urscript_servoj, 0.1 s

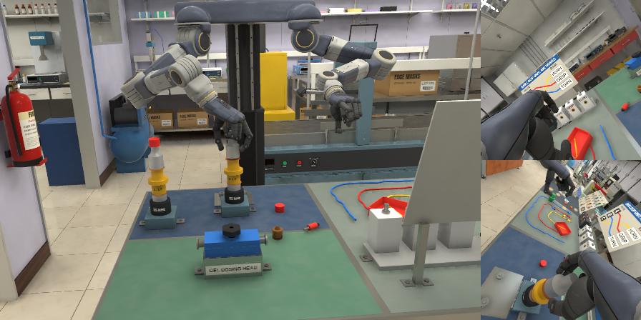R joints 42 63 -69 78 84 -76 -45, 535 -136 199, 0 0 -100, 31 95 0, 43, tips 15 17 124, 23 76 125, 6 75 125, -10 40 66, -21 39 60. L joints 72 68 -118 122 -15 -57 88, 500 208 213, 52 1 -85, -85 0 -52, 34, tips 16 -13 109, 15 -81 110, 6 -44 74, -9 -40 66, -21 -39 59. Torso joints 706. Base. Camera 1572 -254 488, -94 13 -30, 14 99 -3
servoj([0.7288, 1.0961, -1.2122, 1.3681, 1.4645, -1.3189, -0.7775]) # right
rq_move(140) # right
set_thumb([0.015, 0.017, 0.124]) # right
set_index([0.023, 0.076, 0.125]) # right
set_middle([0.006, 0.075, 0.125]) # right
set_ring([-0.010, 0.040, 0.066]) # right
set_little([-0.021, 0.039, 0.060]) # right
servoj([1.2565, 1.1877, -2.0598, 2.1234, -0.2535, -0.9979, 1.5350]) # left
rq_move(164) # left
set_thumb([0.016, -0.013, 0.109]) # left
set_index([0.015, -0.081, 0.110]) # left
set_middle([0.006, -0.044, 0.074]) # left
set_ring([-0.009, -0.040, 0.066]) # left
set_little([-0.021, -0.039, 0.059]) # left
set_torso([0.706])
set_base([0.000, 0.000, 0.0000])

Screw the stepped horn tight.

servoj([0.5985, 1.1692, -1.1796, 1.1313, 1.6445, -1.5076, -1.2315]) # right
rq_move(141) # right
set_thumb([0.015, 0.018, 0.124]) # right
set_ring([-0.010, 0.041, 0.066]) # right
servoj([1.2580, 1.1871, -2.0611, 2.1234, -0.2548, -0.9966, 1.5357]) # left
rq_move(163) # left
set_thumb([0.015, -0.013, 0.109]) # left
set_index([0.015, -0.081, 0.111]) # left
set_ring([-0.010, -0.040, 0.065]) # left
set_base([0.000, 0.000, 0.0001])
